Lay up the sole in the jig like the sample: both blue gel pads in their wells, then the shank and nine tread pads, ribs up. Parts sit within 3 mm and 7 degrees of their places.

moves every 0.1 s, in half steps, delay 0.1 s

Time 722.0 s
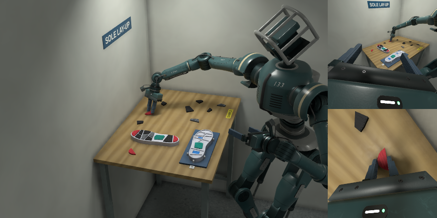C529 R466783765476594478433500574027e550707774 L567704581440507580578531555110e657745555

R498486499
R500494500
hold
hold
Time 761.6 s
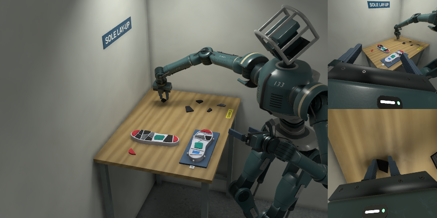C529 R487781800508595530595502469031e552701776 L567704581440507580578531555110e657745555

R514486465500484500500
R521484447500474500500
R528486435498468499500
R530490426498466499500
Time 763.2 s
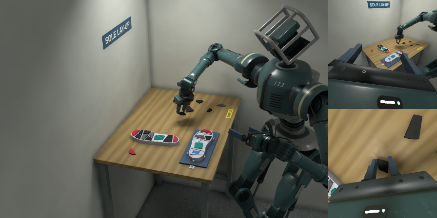C529 R512773742480595525579501561031e566699786 L567704581440507580578531555110e657745555

R532496418500462500500
R532498418500462500500
R532498418500462500500e458496472 Le500500500
R534498419500462500500e453492466
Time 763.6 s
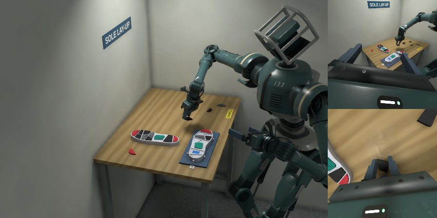C529 R520772724474595519560501580031e560699783 L567704581440507580578531555110e657745555

R532496418500462500500
R534500419500464497500
R531502422498466499500
R528504429500468500500
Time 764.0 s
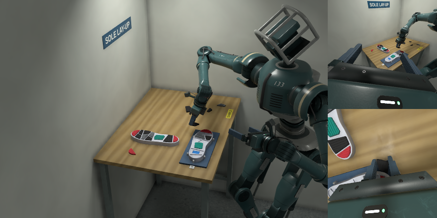C529 R527772708470595512536500593031e550698774 L567704581440507580578531555110e657745555

R524504440500472500500
R521506453500478500500
R515508466500484500500
R508506481
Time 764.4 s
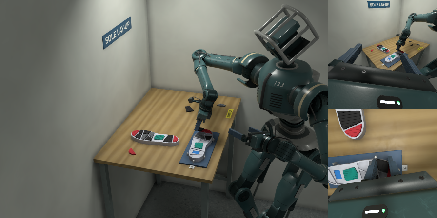C529 R532773696468595506518500598031e542699765 L567704581440507580578531555110e657745555

hold
hold
hold
R502508501497498500500
R503512500494498500500e505498507
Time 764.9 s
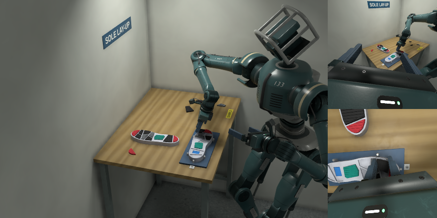C529 R533774694468595505516500599031e540700763 L567704581440507580578531555110e657745555

R503514500
R500512500
R500510500
R500508500
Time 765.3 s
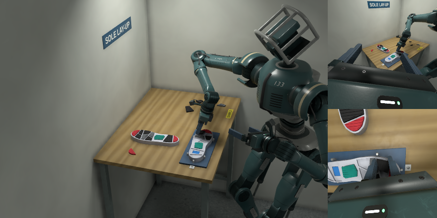C529 R533776694468595503515502599031e540700763 L567704581440507580578531555110e657745555

hold
hold
hold
R500500500500500500510
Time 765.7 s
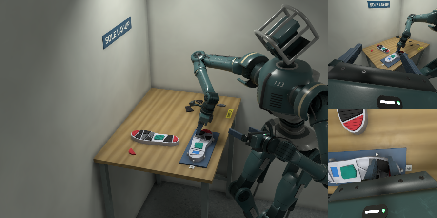C529 R533777694468595503515502599031e540701763 L567704581440507580578531555110e657745555

R500500500500500500505
hold
hold
R500494500
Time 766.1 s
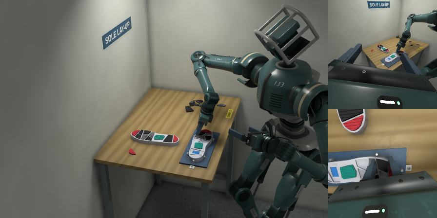C529 R533777694468595503515502599036e540701763 L567704581440507580578531555110e657745555

R500482500
R498474499
R500470500
R500476500
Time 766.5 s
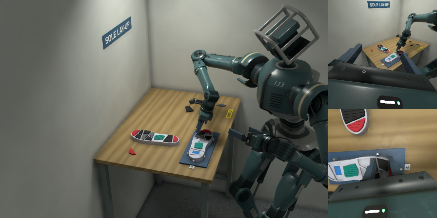C529 R533773694468595503515502599036e541700764 L567704581440507580578531555110e657745555

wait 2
R500500500
hold
B500502496
B502506486
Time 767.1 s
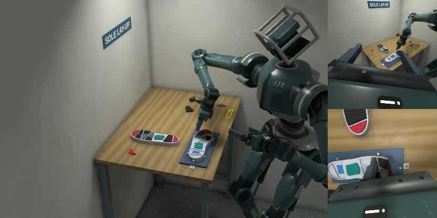C529 R533771694468595503515502599036e541699765 L567704581440507580578531555110e657745555

B505513472
B508519457
B509525444
B511528435
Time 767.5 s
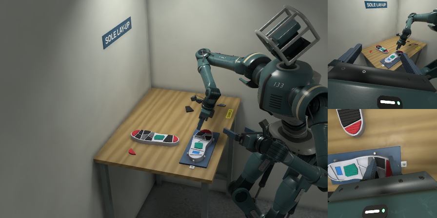C529 R536771697468595505522502597036e549699767 L561704582446507584581531549110e649745549

B513531428
B514532425
B513532427
B512530431
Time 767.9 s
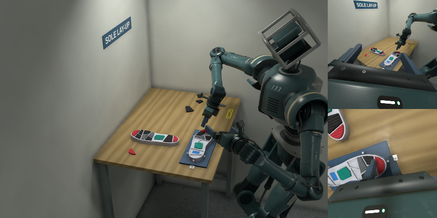C529 R543771704470595511542502591036e571699770 L545704587465507593590531531110e624745536

B511527437
B509522448
B506517461
B504510476
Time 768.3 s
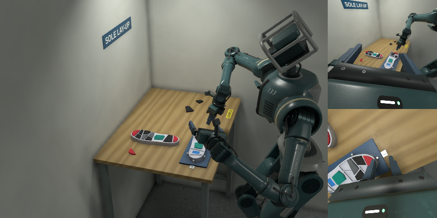C529 R552771709472595517558502582036e590699769 L531704593483507598594531514110e600745529

hold
hold
hold
hold
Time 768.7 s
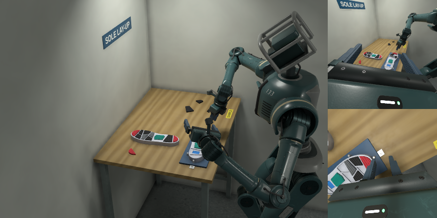C529 R553771710473595518561502579036e595699768 L528704595487507599595531510110e594745528

hold
hold
R500500503500502500512
R498500514500508500500
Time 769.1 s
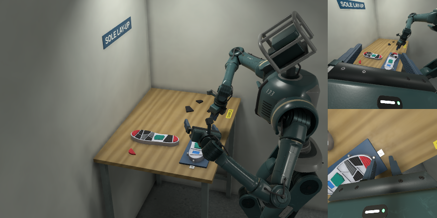C529 R554771710473595518561502579036e595699768 L528704595487507599594531510110e594745528

R497502531502516501500
R496502549502526501500
R492502559502532501500
R492504566503536503500
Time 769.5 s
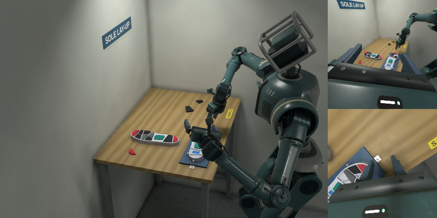C529 R553771718475594522572502570048e598699769 L528704595487507599594531510110e594745528

R492504569504538501500
R493504570504538501500
R493502570504538501500
R493502570504538501500
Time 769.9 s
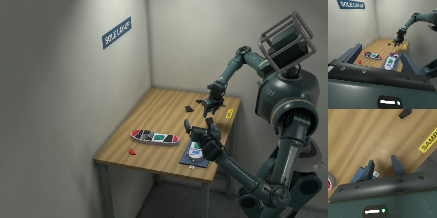C529 R551772732482594530588502548048e605699772 L528704595487507599594531510110e594745528

R492504569503538500500
R492504569503540500500
R492504569504540501500
R493504567504538501500
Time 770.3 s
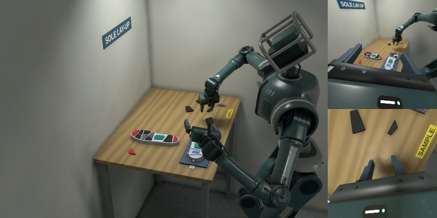C529 R549773747491593536598501521048e609699773 L528704595487507599594531510110e594745528

R493504567504538501500e502494501
R493504567503538500500e494492500
R490504568503538500500
R492506566503536500500
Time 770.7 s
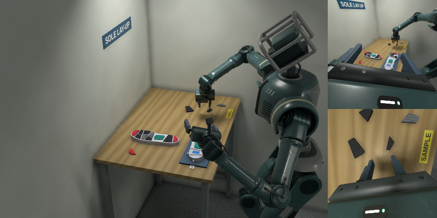C529 R547774761502592539600501492048e609698773 L528704595487507599594531510110e594744528

R492506566504536498500
R492506566504538498500
R492504566504538498500
R494506566503538500500
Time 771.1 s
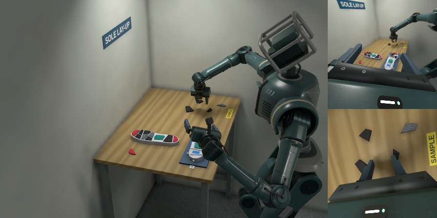C529 R545775776514591538594500465048e606699772 L528704595487507599594531510110e594745528

R492506566503538500500
R492508566504538498500
R491508560504536498500
R493508555503532500500
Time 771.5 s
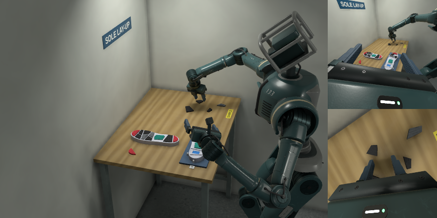C529 R543777789525590535581500441048e600700770 L528704595487507599594531510110e594745528

R494508547503526500500
R494510539501520498500
R495512527501516498500
R497508516
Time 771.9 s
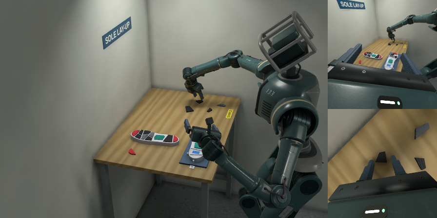C529 R541779799532590530568500427048e593703767 L528704595487507599594531510110e594745528

hold
hold
R500500500
R500502500
R500514503502502501500
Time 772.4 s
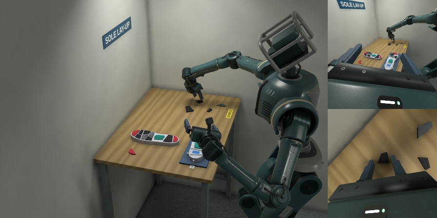C529 R541780800533590530567500426048e591704766 L528704595487507599594531510110e594745528

R500524503500502503500
R499528502500500503500
R500524500500500503500
R500516500
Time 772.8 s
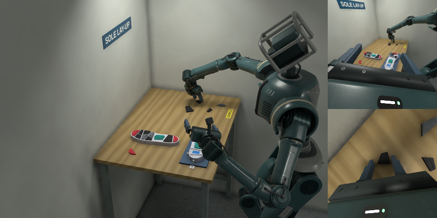C529 R541785800532590530566501425048e590705765 L528704595487507599594531510110e594745528

hold
hold
R500498500500500500485
hold
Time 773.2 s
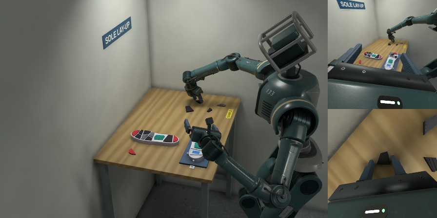C529 R541786800531590530566502425048e590706765 L528704595487507599594531510110e594745528

R500500500
hold
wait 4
R500498500
R500490500
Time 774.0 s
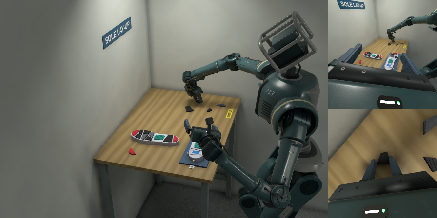C529 R541786801532590530566502425037e590706765 L528704595487507599594531510110e594745528

R500478500
R500474500e505480504
R500474500e505482504
R500484500
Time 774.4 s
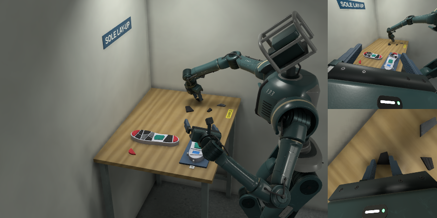C529 R541781800531590530566502425037e591704766 L528704595487507599594531510110e594745528

hold
hold
hold
R499496492500492500500
R497490482500482500500
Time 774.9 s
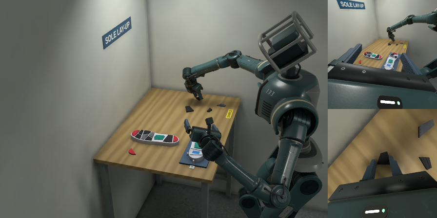C529 R541780800531590530566502425037e592703766 L528704595487507599594531510110e594745528

R496488471500472500500
R495490465500466500500
R495494462498464499500
R495494459498462499500
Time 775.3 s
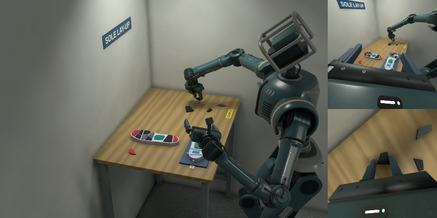C529 R541778795525590535579502438037e596701769 L528704595487507599594531510110e594745528

R493494458498460499500
R493494458500460500500
R493496458500462500500
R493496458498460499500
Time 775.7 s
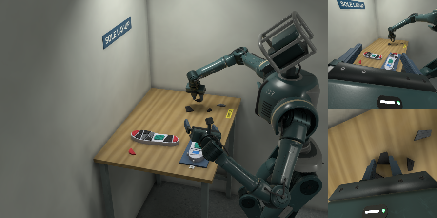C529 R539777786515590541593502463037e601700770 L528704595487507599594531510110e594745528

R493496458498460499500
R493496458500460500500
R492496457500460500500
R495496456498462499500
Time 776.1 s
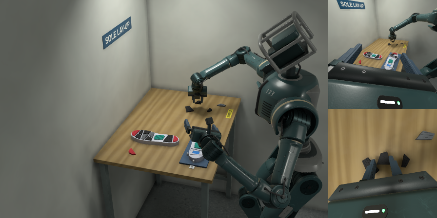C529 R538776777502590544600501492037e605699772 L528704595487507599594531510110e594745528

R493498455498462499500
R492498457499460502500
R492498457500460500500
R495496456500460500500
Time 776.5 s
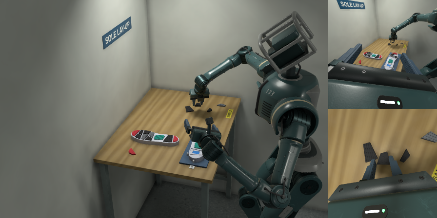C529 R537775768490590542598501520037e607699772 L528704595487507599594531510110e594745528

R493498455498460499500e507494504
R495498456498462499500e506492502
R493498455500462500500
R493498455500460500500
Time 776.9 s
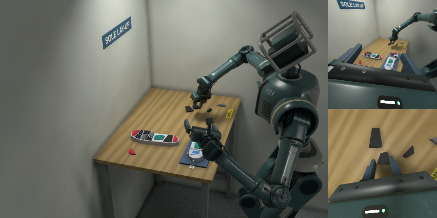C529 R536774758478590538588501548037e609698773 L528704595487507599594531510110e594745528

R496498455498460499500
R495496456500460500500
R493498455500460500500
R494498454500460500500
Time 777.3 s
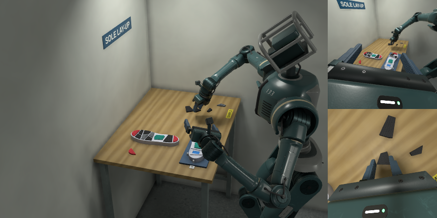C529 R535773749468590530570501571037e610698773 L528704595487507599594531510110e594745528

R494498454497460500500
R494498454497462500500
R494498454500462500500
R494498454500460500500
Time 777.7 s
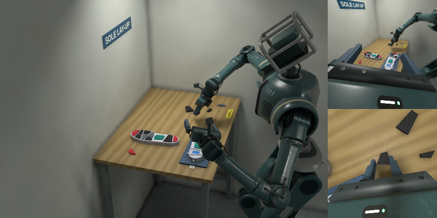C529 R534773739461590520547501588037e611699773 L528704595487507599594531510110e594745528

R494498454500460500500
R496498455500460500500
R494500454500460500500
R496500455498460499500e488494498
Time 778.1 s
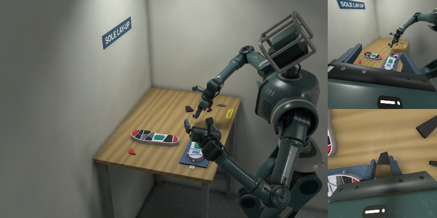C529 R533772729457590508520500598037e609699773 L528704595487507599594531510110e594745528

R497498453498462499500e486492498
R497498453499462502500e485496496
R497498453500460500500e487500497
R496498455500460500500e484498497
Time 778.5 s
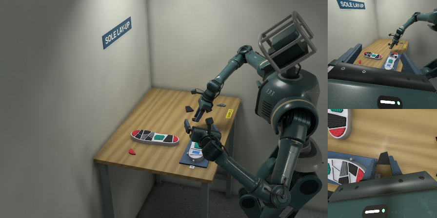C529 R533772719456590496491501600037e607698772 L528704595487507599594531510110e594745528

R496500455498462499500e477494496
R497500453500462500500
R497498453500460500500
R497498453497460500500
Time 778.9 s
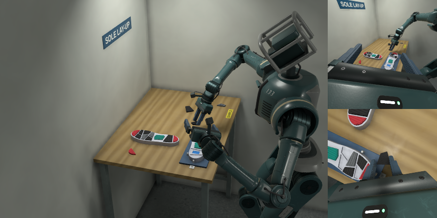C529 R532772710459590484463500593037e602697771 L528704595487507599594531510110e594745528

R497500453497460500500
R497500453500460500500
R499500455500460500500
R499500455500460500500
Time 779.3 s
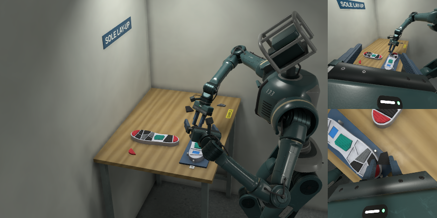C529 R532772700466590472438500578037e597697769 L528704595487507599594531510110e594745528

R499500455500460500500
R499500455500460500500e461492481 Le500500500
R499502455499460502500e461492478
R499502457499462502500
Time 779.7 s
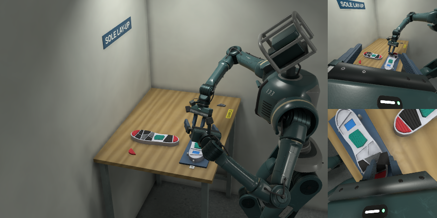C529 R532772690475590464418500557037e589696765 L528704595487507599594531510110e594745528

R500504463498466499500
R499504467498472499500
R501506474500478500500
R501506480500482500500
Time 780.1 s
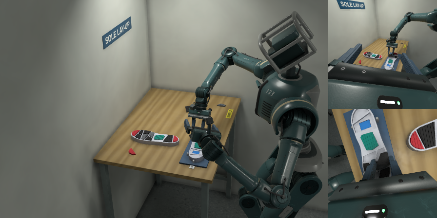C529 R531773682485589458406500535037e582696761 L528704595487507599594531510110e594745528

R501504490500490500500
R500502497
hold
hold
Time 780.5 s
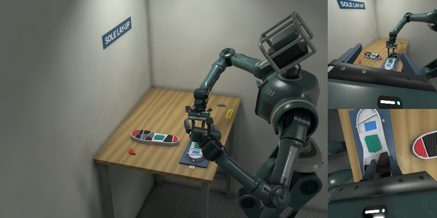C529 R532774679488589457404500527037e580697759 L528704595487507599594531510110e594745528

R500506497
R500512497499500502500
R500516500
R502514501
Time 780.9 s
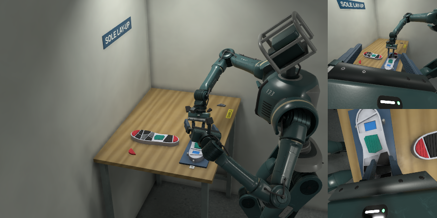C529 R532775679488589456404500527037e579697759 L528704595487507599594531510110e594745528

R500510500
R498506499
R500504500
hold
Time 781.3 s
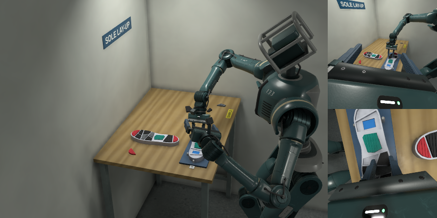C529 R532777679488589456404500527037e579698759 L528704595487507599594531510110e594745528

hold
hold
R500500500500500500510
R500500500500500500505
hold
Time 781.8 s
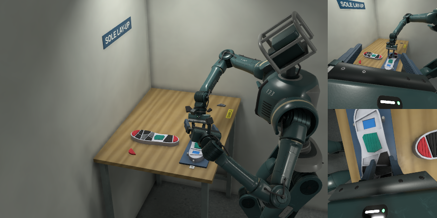C529 R532777679487589456404500527044e579698759 L528704595487507599594531510110e594745528

hold
R502492504500502500500
R505476512500506500500
R511472530500514500494
